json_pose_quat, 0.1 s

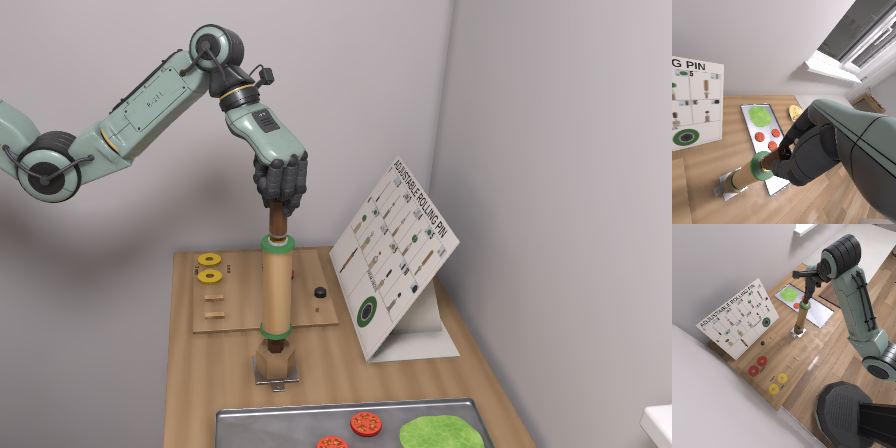R 666 -381 1153, 1 1 -100, 29 -96 -1, 10, tips 19 36 148, 21 76 150, 8 53 79, -13 50 70. Camera 192 -1276 1643, 49 74 -46, 85 -52 6
{"arm": {"position": [0.666, -0.381, 1.153], "rotation": [0.004, -0.989, -0.147, -0.005], "gripper": 0.010, "thumb": [0.019, 0.036, 0.148], "index": [0.021, 0.076, 0.150], "middle": [0.008, 0.053, 0.079], "ring": [-0.013, 0.050, 0.070]}}

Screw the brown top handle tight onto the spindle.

{"arm": {"position": [0.666, -0.381, 1.154], "rotation": [-0.001, -1.000, 0.031, 0.002], "gripper": 0.000, "thumb": [0.021, 0.048, 0.145], "index": [0.023, 0.065, 0.147], "middle": [0.008, 0.054, 0.076], "ring": [-0.013, 0.050, 0.068]}}
